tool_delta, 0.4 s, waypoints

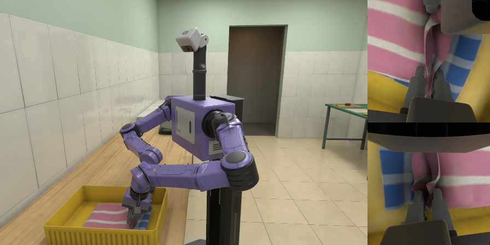R -196 570 878, -29 95 -13, -94 -31 -16, 14. L -197 568 776, -27 95 15, 96 27 -4, 15. Base. Camera 616, 0 24 97, 100 1 0

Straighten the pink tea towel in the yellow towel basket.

R500496500502500500500 L499504499499500500500 B500500500
